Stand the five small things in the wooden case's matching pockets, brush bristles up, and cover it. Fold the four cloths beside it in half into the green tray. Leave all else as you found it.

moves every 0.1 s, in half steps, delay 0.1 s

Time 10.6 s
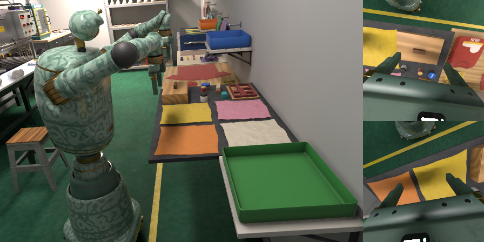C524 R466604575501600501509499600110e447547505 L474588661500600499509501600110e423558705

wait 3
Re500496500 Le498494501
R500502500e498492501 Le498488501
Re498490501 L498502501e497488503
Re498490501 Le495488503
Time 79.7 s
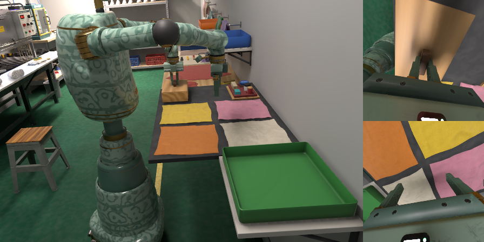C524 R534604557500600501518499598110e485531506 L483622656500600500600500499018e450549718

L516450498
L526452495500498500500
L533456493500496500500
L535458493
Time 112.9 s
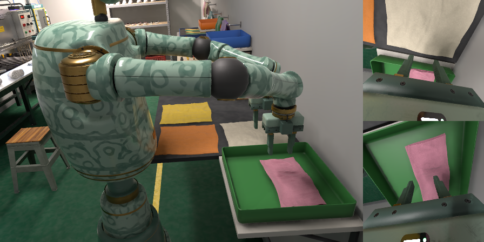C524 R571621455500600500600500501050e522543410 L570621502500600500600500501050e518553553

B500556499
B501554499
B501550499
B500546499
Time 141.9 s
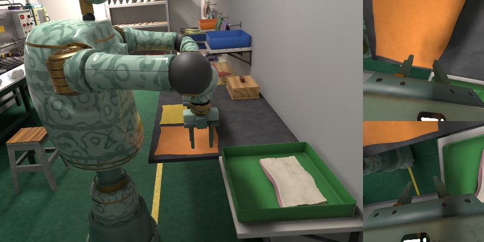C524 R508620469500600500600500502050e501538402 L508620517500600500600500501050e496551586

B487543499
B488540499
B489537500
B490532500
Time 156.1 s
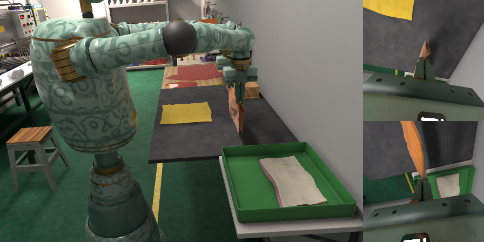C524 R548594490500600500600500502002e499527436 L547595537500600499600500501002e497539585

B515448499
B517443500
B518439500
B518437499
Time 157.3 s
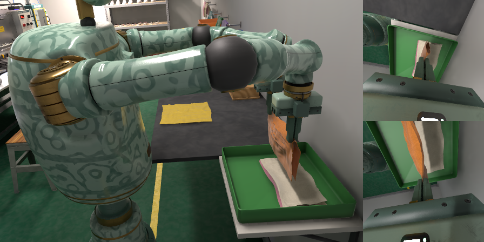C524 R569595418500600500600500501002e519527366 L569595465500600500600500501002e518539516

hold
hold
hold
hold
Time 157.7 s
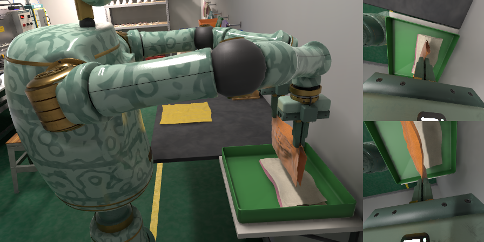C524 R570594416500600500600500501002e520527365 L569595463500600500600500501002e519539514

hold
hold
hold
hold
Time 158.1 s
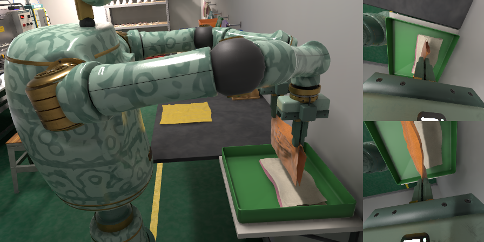C524 R570595415500600500600500501002e520527365 L569595463500600500600500501002e519539514

hold
hold
hold
hold
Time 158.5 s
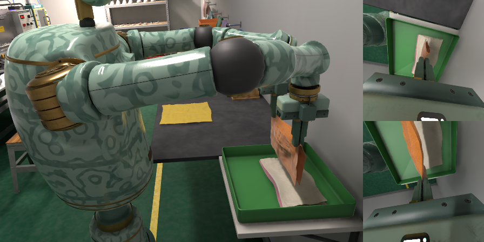C524 R570595415500600500600500501002e520527365 L569595463500600500600500501002e519539514

hold
hold
hold
hold
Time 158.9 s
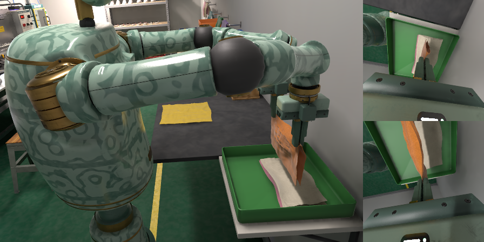C524 R570595415500600500600500501002e520527365 L569595463500600500600500501002e519539514

R509500502500500494500 L508500500500500494500
R521502501501500487500 L521502501499500488500
R537506500501500481500 L537506500499500480500
R552510503501500473500 L552508501501500471500
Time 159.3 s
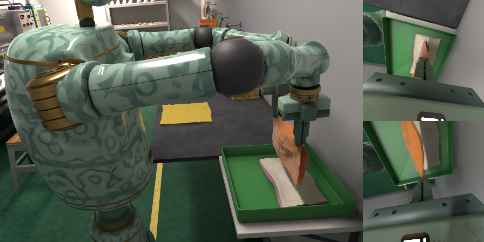C524 R573595416506600500600494501002e520528365 L573596463506600499600494501002e519540514

R561512502500500467500 L560510501501498467500
R565510501499498465500 L563510502501498465500
R563510502501498465500 L563508502499500465500
R559512503501500465500 L558510501500500467500
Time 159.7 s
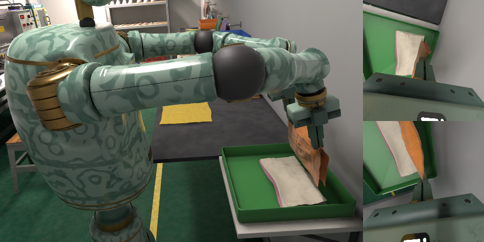C524 R587598416530596501595470502002e520531366 L586598464530595501595470502002e519544514

R544520503501500471500 L544518501501500471500
R530526502500500477500 L529526501500500475500
R515534500499500482500 L515534500499500482500
R504538499500500485500 L504538499499500488500
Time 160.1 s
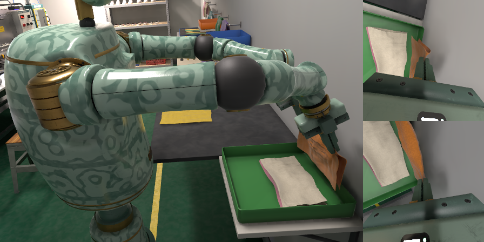C524 R596603417548588501588452502002e521536366 L595603464548588501588452502002e518549514

R493538498502500491500 L494538500500500492500
R485536500501500496500 L485536500500500494500
R479536499 L480536501
R475534500 L476536502
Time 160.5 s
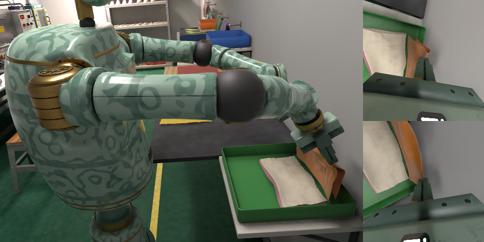C524 R594611416553585501585447501002e521541364 L593612464553585501585447501002e517554516

R473532499 L473534499
R473532499 L473532499e496508509
R471530499 L471530499
R467528500 L469526500
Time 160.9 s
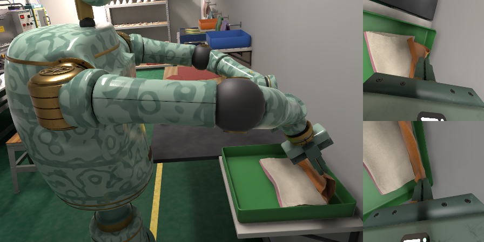C524 R589619416553585501585447501002e520544362 L588619464553585501585447501002e516556519

R467528499 L467528500
R467528499 L467528500
R467528500 L467528500
R467526500 L467526500
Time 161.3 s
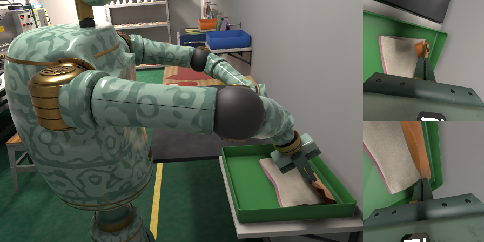C524 R581625416553585501585447501002e519546360 L581626464553585501585447501002e514560521

R467526500 L467526499
R467528499 L467528499
R468526498 L467526500
R468522498 L467524500
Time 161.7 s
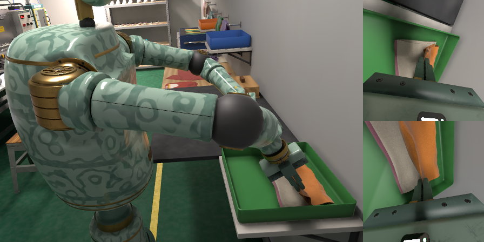C524 R574632416553585501585447501002e519549358 L573632464553585501585447501002e512564523

R467520500 L469520500
R469518500 L471516499
R477512500 L477512500
R485508500 L485508500
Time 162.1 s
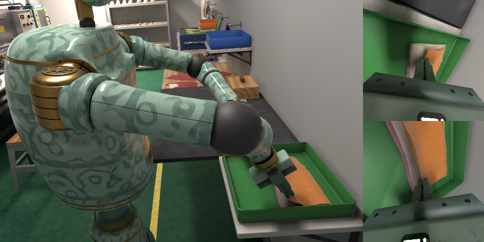C524 R568636416553585501585447501002e518551357 L567636463553585501585447501002e510566525

L492504500
R498500501
hold
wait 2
R494498502 L492498500
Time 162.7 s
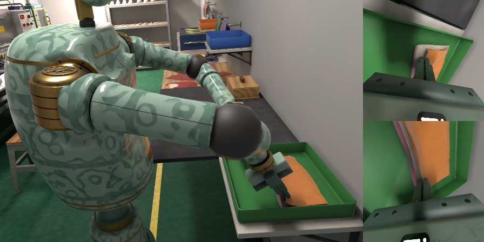C524 R567637416553585501585447501002e518552357 L566637463553585501585447501002e510567525

R492498500 L487498499
L490500501
R498500499
hold
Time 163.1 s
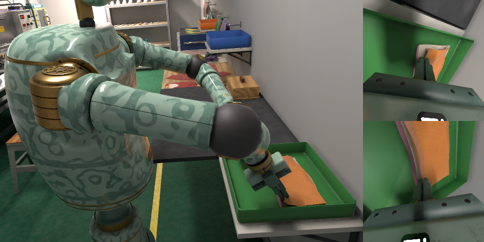C524 R565637416553585501585447501002e518552357 L564637463553585501585447501002e510567526

hold
R498496501500500500516 L500496500500500500516
hold
R500496500
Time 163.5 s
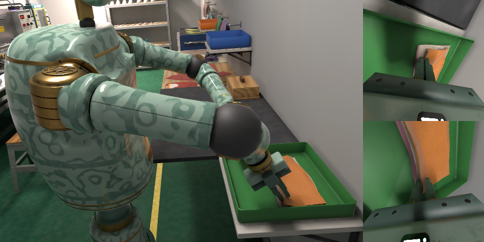C524 R565637416553585501585447501018e518551357 L564637463553585501585447501018e510567526

L498498501
hold
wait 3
R496496499 L498496499
R494492500 L494492500501500502500
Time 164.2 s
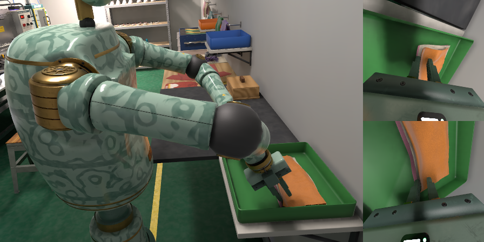C524 R565636416553585501585447501018e518551356 L564636463553585501585447501018e510567526

R489484499499500502500 L490484501499500504500
R484478500500500506503 L488478501500500506503
R475476500501500510500 L479476499500500508500
R465476499500500515509 L467476500499500513506
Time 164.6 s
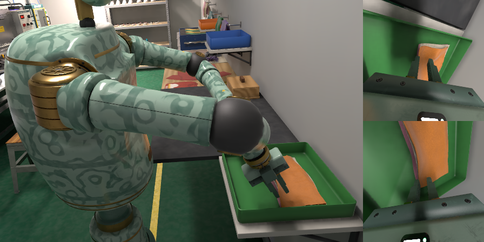C524 R562632416549587501587451501021e518548355 L561632463549587501587451502021e510564527

R450476499499500519500 L451476501501500520500
R438476500500500525507 L438476500501500527507e506470507
R432476500499500529500 L432476500499500529500
R428476501499500529507 L430476500499500529507
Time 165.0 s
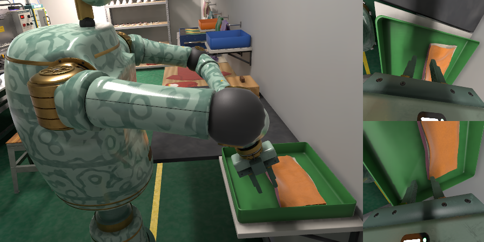C524 R549627416533594501594467502034e518542352 L548627463533594500594467502034e511558530

R428476501500500531500 L428476501502500531500
R427476499500500531506 L428476501502500531506
R432476500499500529500 L430476500499500529500
R435478499499500527503 L436478500499500527503
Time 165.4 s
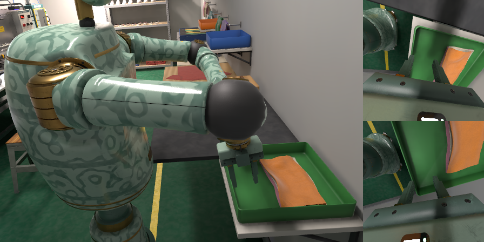C524 R533622415511599501599489502047e517539349 L532622463512599500599488501047e511553532

R450482499499500521500 L451482501502500522500
R469488500500500515500 L467488500502498514500
R485494500 L485494500500498506500
L496498499
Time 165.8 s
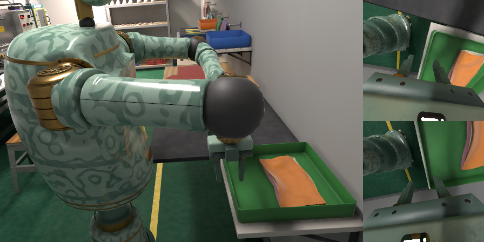C524 R526619415500600500600500502050e516538348 L525619463501600500600499502050e512551532

hold
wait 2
R498500501
B500501500
B499504500
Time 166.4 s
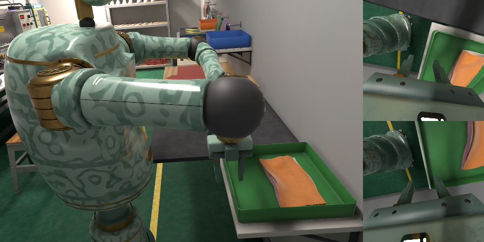C524 R526619415500600500600500502050e516538348 L525619463500600500600500502050e512551532

B498508500
B498513500
B498517500
B497520500
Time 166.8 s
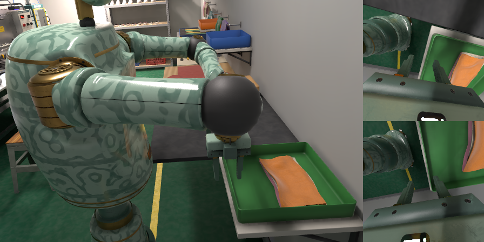C524 R525619420500600501600500502050e515538354 L524619467500600500600500502050e511551537

B496524500
B495528500
B494532500
B494535500
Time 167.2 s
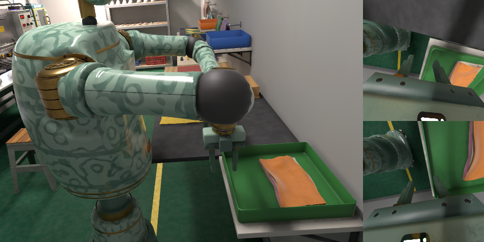C524 R523619431500600501600500502050e513538366 L522619478500600500600500502050e508551549

B494539500
B493542501
B492544501
B492546500
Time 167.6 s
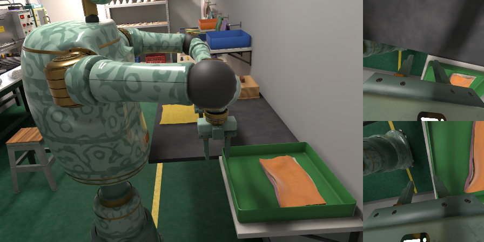C524 R520619449500600501600500502050e510538384 L519619496500600500600500502050e505551568

B492548500
B492550500
B491551500
B491553500
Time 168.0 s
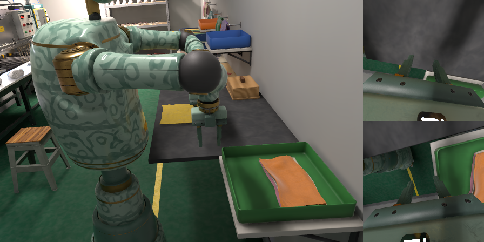C524 R516619471500600500600500502050e506538406 L515619518500600500600500502050e501551590

B491553500
B491554500
L500500500 B491554500
B491554500
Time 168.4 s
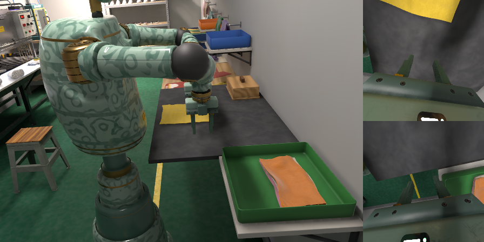C524 R511619495500600500600500502050e501538430 L510619542500600500600500502050e497551614

B491553501
B491553501
B491552500
B491550500
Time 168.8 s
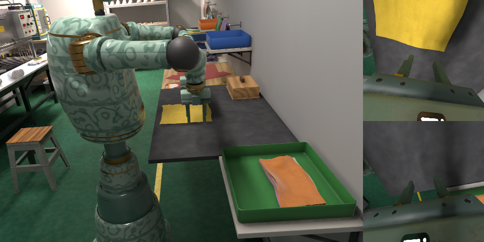C524 R507619518500600500600500502050e497538454 L506619566500600500600500502050e492551638

B492548500
B493546500
B493543500
B493540500
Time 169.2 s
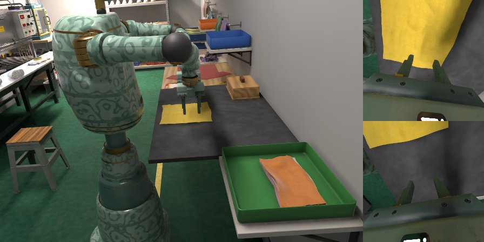C524 R503619540500600500600500502050e493538475 L502619587500600500600500502050e488551658

B493538500
B494535500
B495531500
B495527500
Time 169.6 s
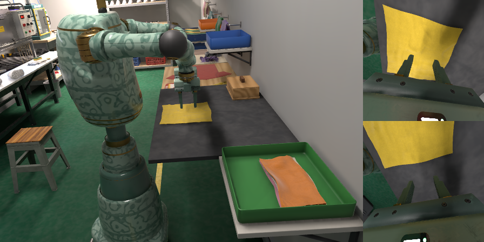C524 R500619556500600500600500502050e491538490 L499619604500600500600500502050e485551674

B496524500
B497520500
B497516500
B498512500
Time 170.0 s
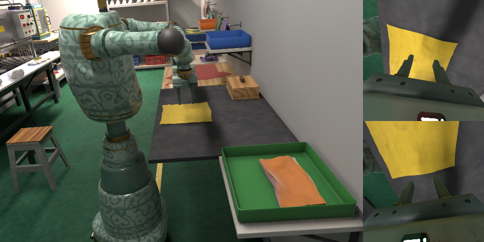C524 R498619566500600500600500502050e489538500 L497619614500600500600500502050e484551683

B499508500
hold
hold
hold
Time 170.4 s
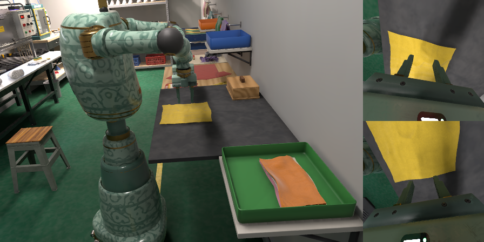C524 R498619569500600500600500502050e489538502 L497619616500600500600500502050e483551685

hold
hold
R498510501 L498510501
R498522499 L498522499
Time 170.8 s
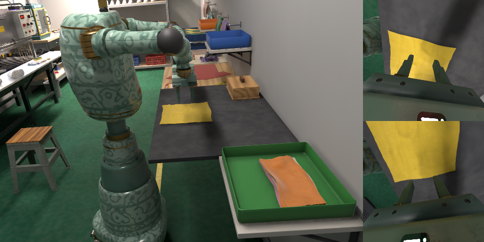C524 R498619569500600500600500502050e489538502 L497619616500600500600500502050e483551685

R498536499 L498536499
R496548499 L498548499
R496552499 L498554499
R497552497 L498554499500502500500
